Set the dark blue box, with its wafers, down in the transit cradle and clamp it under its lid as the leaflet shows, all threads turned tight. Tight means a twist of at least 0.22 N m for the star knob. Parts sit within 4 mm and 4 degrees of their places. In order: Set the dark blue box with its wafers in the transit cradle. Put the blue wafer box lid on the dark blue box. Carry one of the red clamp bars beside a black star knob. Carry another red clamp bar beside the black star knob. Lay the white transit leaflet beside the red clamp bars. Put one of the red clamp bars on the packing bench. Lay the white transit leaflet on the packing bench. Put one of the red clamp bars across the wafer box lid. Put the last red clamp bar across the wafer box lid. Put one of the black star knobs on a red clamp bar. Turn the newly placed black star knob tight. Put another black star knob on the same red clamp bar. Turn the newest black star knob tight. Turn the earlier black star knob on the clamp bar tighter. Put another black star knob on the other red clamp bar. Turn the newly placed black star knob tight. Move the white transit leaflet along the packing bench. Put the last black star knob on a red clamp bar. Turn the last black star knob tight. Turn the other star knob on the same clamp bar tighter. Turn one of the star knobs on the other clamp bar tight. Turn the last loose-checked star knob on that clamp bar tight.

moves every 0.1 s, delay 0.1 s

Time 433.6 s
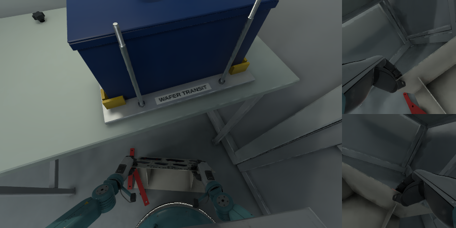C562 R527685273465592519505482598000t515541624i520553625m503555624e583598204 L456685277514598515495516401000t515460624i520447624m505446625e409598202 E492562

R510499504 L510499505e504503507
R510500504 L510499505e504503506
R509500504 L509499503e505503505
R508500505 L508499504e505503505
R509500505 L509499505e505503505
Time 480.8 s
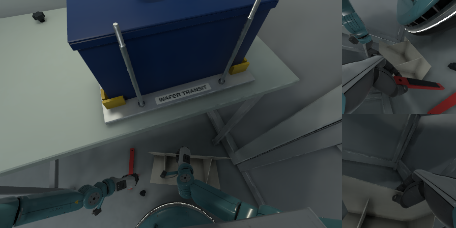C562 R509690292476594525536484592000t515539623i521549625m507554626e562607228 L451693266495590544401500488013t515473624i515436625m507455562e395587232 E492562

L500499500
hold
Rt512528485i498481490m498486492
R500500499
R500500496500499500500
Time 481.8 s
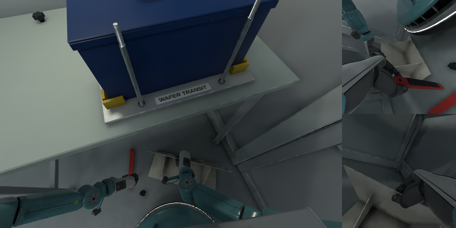C562 R508692287474594523527484595000t517538623i521549625m505552625e565606226 L451693266495590544401500488013t515473624i515436625m507455562e395587232 E492562

R500505483500491500500e510500500
R499505482499492500500e509500500
R500506483499492500500m501492495
R499507483499492500500
R500507484500494499500
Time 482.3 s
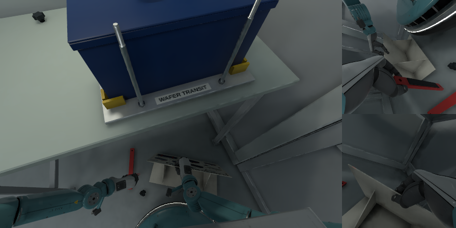C562 R508694278471594519512484598000t518537623i521549625m504551624e570606225 L451693266495590544401500488013t515473624i515436625m507455562e395587232 E492562

R500507485500496499500
R500506488499497500500t508530485
R500506490499497500500
R500505492499498500500
R500504494499498500500
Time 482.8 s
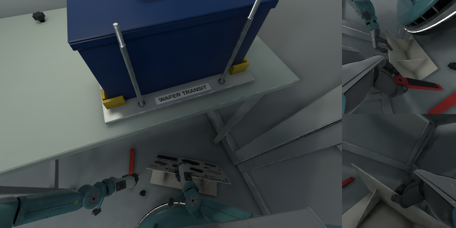C562 R507697272470594518507483598000t519537623i521550625m505551624e570606224 L451693266495590544401500488013t515473624i515436625m507455562e395587232 E492562

R500503496t506530485i497480490m500493497
hold
hold
hold
R500503499498501500500t503516494i498489495m500496498
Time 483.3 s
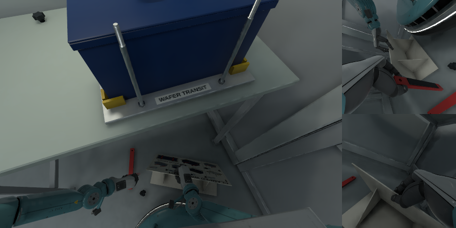C562 R507697271470594518506483598000t519537623i522550626m504551624e569606224 L451693266495590544401500488013t515473624i515436625m507455562e395587232 E492562

R500502498498502500500t499500500i499500500m500499500
R500502498498502500500t500499500i500501500m500501500
R499501498499502500500t500499500i500502501m500502500
R499500498499503500500t500500499i500502500m500503500
R499500498499503500500t500499499i500505501m500503500
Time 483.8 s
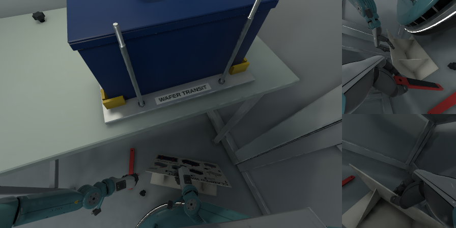C562 R507698270471594518509484598003t518533624i522550626m504553624e568606223 L451693266495590544401500488013t515473624i515436625m507455562e395587232 E492562

R498499498500502500500t499493500i500511499m500509501
R498499497500502500500t498487500i501522499m500514501
R499500497500503500500t497490501i499520499
R501500498t498496500i499511499
R506499498500501501500t499502500i499501500
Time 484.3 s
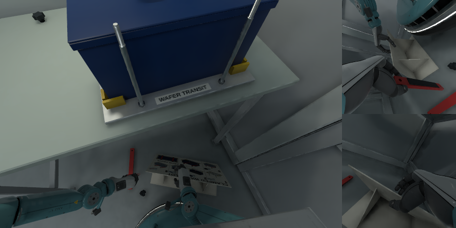C562 R507698268472594519514484598032t516522624i521571625m504567625e566606221 L451693266495590544401500488013t515473624i515436625m507455562e395587232 E492562

R512499498i500497500
R516500497
R517500497
R517500497
R516500497
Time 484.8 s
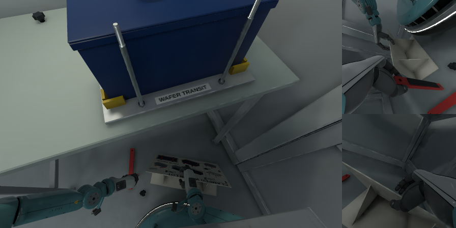C562 R514698267471594519515484598028t516525624i521568625m504568625e571605220 L451693266495590544401500488013t515473624i515436625m507455562e395587232 E492562

R517501497
R516500497
R510500499
hold
hold
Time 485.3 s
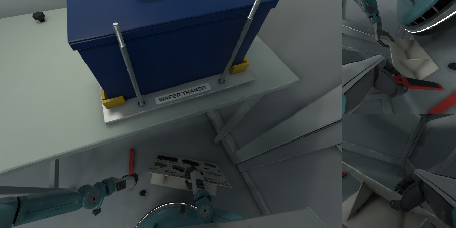C562 R521698266471594519515485598028t516525624i521568625m504568625e578604219 L451693266495590544401500488013t515473624i515436625m507455562e395587232 E492562

R500500500
Rt499501500i500498500m500497500
R500500500500501499500t499503500i500496500m500495500
Ri500496500m500495500
Rt500503500i500496500m500495500
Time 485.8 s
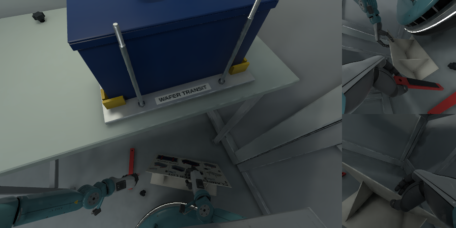C562 R521698266472594520515484598022t515527624i521565625m504564625e577604219 L451693266495590544401500488013t515473624i515436625m507455562e395587232 E492562

Rt500503500i500496500m500495500
Rt500503500i500496500m500495500
Rt500503500i500495500m500495500
Rt500504500i500495500m500495500
Ri500495500m500495500
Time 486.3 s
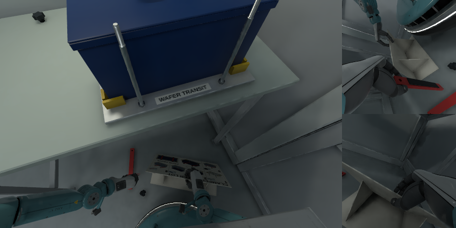C562 R521698266472594520515484598013t515530624i521559625m504557626e577604219 L451693266495590544401500488013t515473624i515436625m507455562e395587232 E492562

Rt500504500i500495500m500494500
Rt500504500i500495500m500500499
Rt500504500i500495500
Rt500504500i500496500
R500500500t500504501i500499500
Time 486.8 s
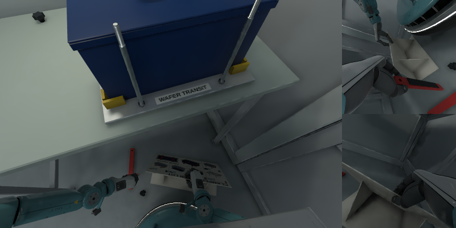C562 R521698266472594520515484598003t515536624i521553626m504556625e577604219 L451693266495590544401500488013t515473624i515436625m507455562e395587232 E492562

Rt500504499i499495498m500498499
Rt502516494i498487495m500494498
Rt503526488i498480491m500491496
Rt504528486i498479489m501491495
R501499503t504529486i499478489m501490495
R501497506e505500505
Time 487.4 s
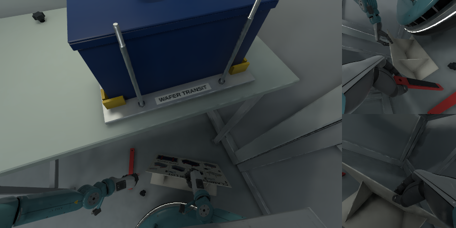C562 R521698266472594520516484597000t515539624i521551625m504554624e577604219 L451693266495590544401500488013t515473624i515436625m507455562e395587232 E492562

R501496509
R502495510
R502495512
R502494514
R503494516
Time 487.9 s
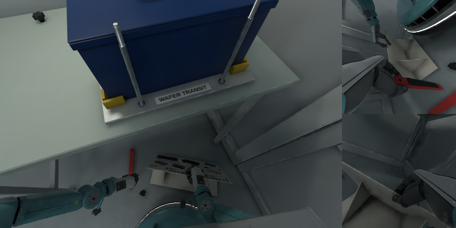C562 R522695272472594520516484597000t515539624i520551625m505553624e580603221 L451693266495590544401500488013t515473624i515436625m507455562e395587232 E492562

R503493517
R503493519
R503494519
R503493519m500493497
R503492517
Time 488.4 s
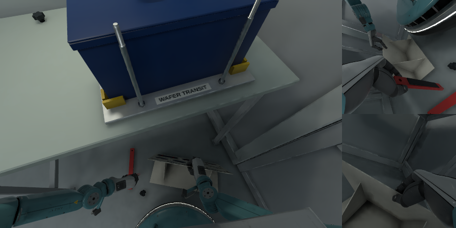C562 R523692281472594520516484598000t515539624i520551625m505552624e583603225 L451693266495590544401500488013t515473624i515436625m507455562e395587232 E492562

R502487512
R501483505
R501481501 Lt502482495i502515495
R500483500
R500486500
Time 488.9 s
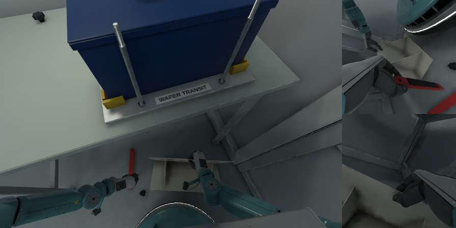C562 R524684285472594519515484598000t515540623i520551625m505553625e587602224 L451693266495590544401500488013t516473624i515436625m507455562e395587232 E492562

R500488500
R500490500
R500492500t504527487m500491495
Re504499503
hold
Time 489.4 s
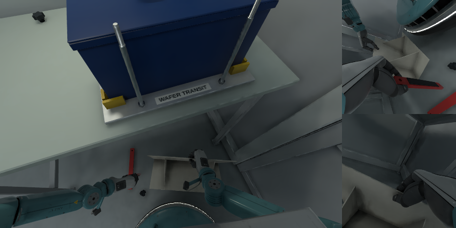C562 R524679285472594520515484598000t515540623i520551625m504553625e589601224 L451693266495590544401500488013t516473624i515436625m507455562e395587232 E492562

hold
hold
B500502505
B501509518
Lt500482495i503516495 B501517535
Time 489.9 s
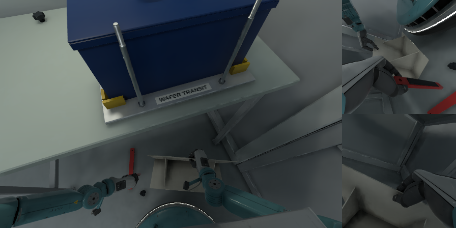C562 R524679285472594520515484598000t514540623i520551625m504553625e590601224 L451693266495590544401500488013t516473624i515436625m507455562e394587231 E492562

B501524550
B501527558
B501528559
B501525553
B501518540
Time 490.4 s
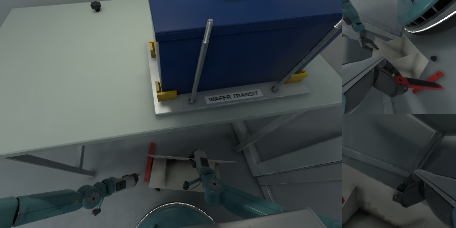C562 R524679285472594520515484598000t514540623i520551625m504553625e590601224 L451693266495590544401500488013t516473624i516436625m507455562e394587231 E492562

B501510522
hold
hold
hold
hold
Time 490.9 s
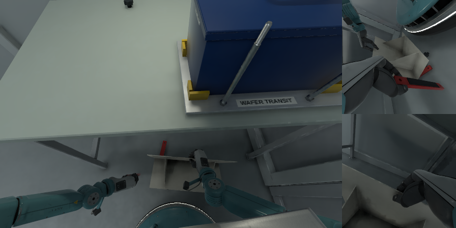C562 R524679285472594520515484598000t514540623i520551625m504553625e590601224 L451693266495590544401500488013t516473624i516436625m507455562e394587232 E492562

hold
R502499502 L501499500
R505499505500501500500 L502499500500501500500
R506499507 L502499500
R506499507 L502499500500501500500
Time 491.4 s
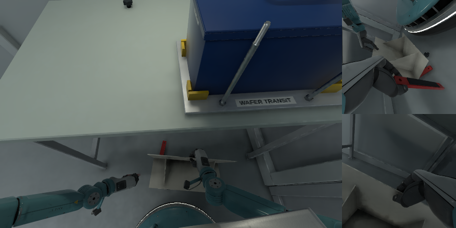C562 R525679286472594520516484597000t514540623i520551625m504553625e590600225 L452693266495590544401500489013t516473624i516436625m507455562e395587232 E492562

R507499507500501500500 L502499500500501500500
R508499508 L503499500500501500500
R508499509500501500500 L503499500500502500500
R509499510500501500500 L503499500
R510499512500502500500 L504499501500502500500
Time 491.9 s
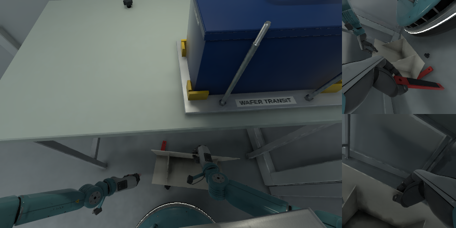C562 R528679290473594520517484597000t514540623i520551625m504553625e592600227 L453692266496590544400500491013t516473624i516436625m507455562e395587232 E492562

R512499513 L504499500
R512499513500501500500 L504499500500502500500
R512499513500502500500 L504499500500502500500
R511499513 L505499501500502500500
R511498513500501500500 L505499500500502500500
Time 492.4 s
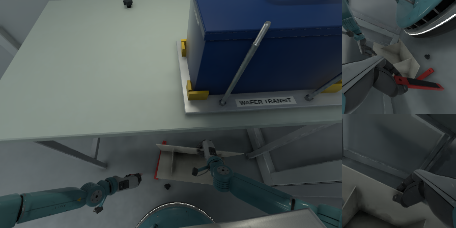C562 R534679297473594521520484597000t514540623i520551625m504553625e594599230 L455692266498590544400500494013t516473624i516436625m507455562e396587233 E492562

R512498513500502500500 L504499500500502500500
R512499513 L504499501500502500500
R512499513500502500500 L504500501499502500500
R512499513 L505499500499502500500
R512499513500502500500 L505499500500502500500
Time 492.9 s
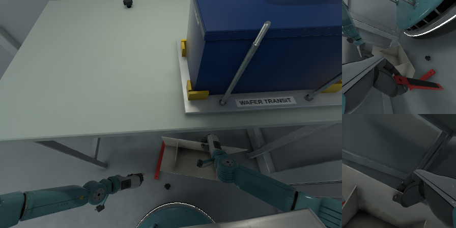C562 R540679304474594522523484596000t514540623i520551625m504553625e596598233 L458692266499590543400500498013t516473624i516436625m507455562e396588234 E492562

R512500513 L505499500500502500500
R511501513500502500500 L506499501500503500500
R511502513 L507499501500503500500
R510504512500502500500 L509499501500504500500
R510507511 L511498501499505500500
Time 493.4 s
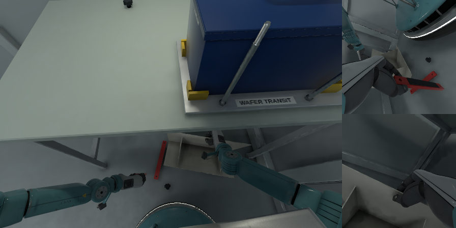C562 R547680312474594523526484595000t514540623i520551625m504553625e597597238 L461692267501590543400500503013t516473624i516436625m507455562e398589236 E492562

R508509509 L513498501499506501500
R506510506 L513498501499506501500
R505509504 L512499501500506500500
R504508505500501500500 L511499501500505500500
R504507505 L509499500499504500500
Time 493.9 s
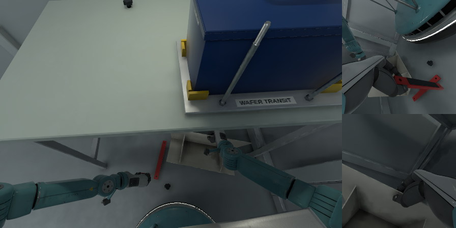C562 R550684315475594523527484595000t514540623i520551625m504553625e595598240 L467691267505591541401500513013t516473624i516436625m507455562e401589239 E492562

R503506504t505526488m501491495 L508498501499504500500
R503504502 L506499501500503500500
R502503502 L505499501500502500500
R501502501 L503499500
hold
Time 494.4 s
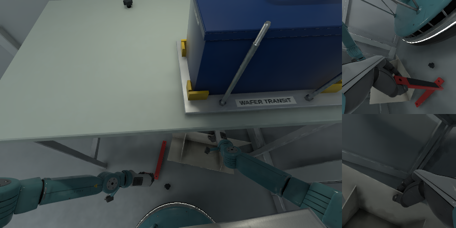C562 R552688317475594523528484595000t515540623i520551625m504553625e592599241 L471691268508591540402500519013t516473624i516436625m507455562e403589242 E492562

hold
hold
hold
hold
R501499500
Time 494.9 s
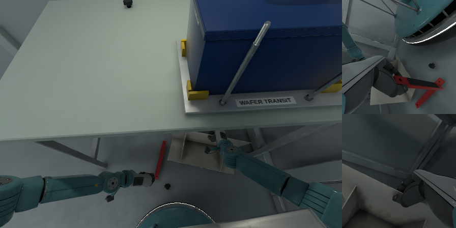C562 R552688318475594523528484595000t515540623i520551625m504553625e592599241 L472691268508591540402500519013t516473624i516436625m507455562e403589243 E492562

hold
hold
hold
R499500498 L503500498500500499500e500507485
R498502496 L504501497e500511476
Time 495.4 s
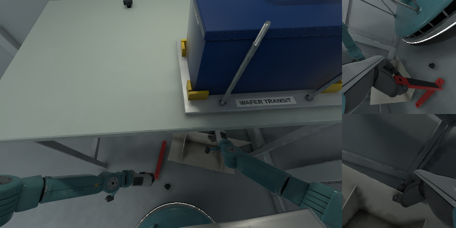C562 R552688318475594523528484595000t515540623i520551625m504553625e592599241 L472691268508591540402500519013t516473624i516436625m507455562e403589243 E492562

R498503493500499500500 L503502495500500499500e501510478
R498503491 L503502496500500499500
R497502489500499500500 L504501496500500498500
R497502488500498500500 L504501497
R497503486 L503501497500500499500
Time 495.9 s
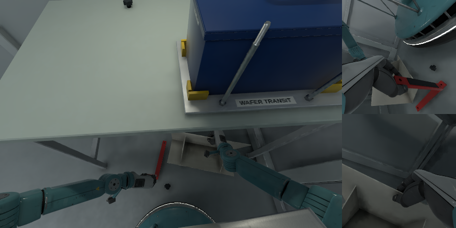C562 R550690313475594523527484595000t515540623i520551625m504553625e592600238 L474692265510591539402503519013t516473624i516436625m507455562e404594232 E492562

R498504485500498500500 L503501498500500499500
R498505484500498500500 L502502498
R497507484499498500500 L501503499
R497507483499498500500 L501503499
R497508484 L500503499
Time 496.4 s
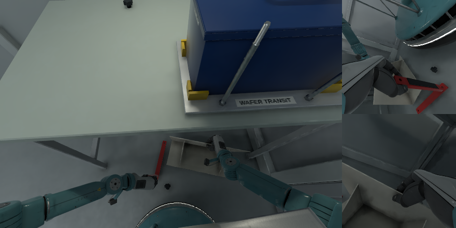C562 R549692305474594522523484596000t515539623i520551625m504553624e592600234 L476693265511591539402504519013t516473624i516436625m507455562e406596229 E492562

R498509485500498500500 L499503500
R498509486 L500503501
R498510487499498500500 L500503500
R498510489 L500503500
R499509491 L500502500
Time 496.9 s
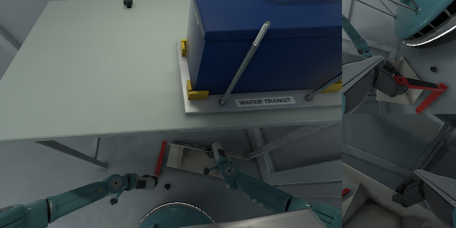C562 R548694298473594521520484597000t515538624i520550625m504552624e591600231 L476695265511591539402504519013t516473624i516436625m507455562e408597228 E492562

R499509493500499500500t504528487i498481490 L500501501
R500508495 L500501500
R500507496 L500502500
Ri497483492m500493497
hold
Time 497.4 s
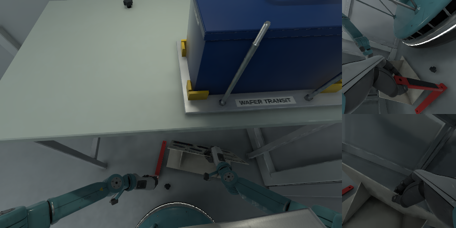C562 R547696294472594521519483597000t515537624i522549625m504552623e590601229 L476696265511591539402504519013t516473624i516436625m507455562e409598227 E492562

hold
R500505500 L500500500
R500505499 L499502500
R500505498 L500503499
R500504497 L500503499
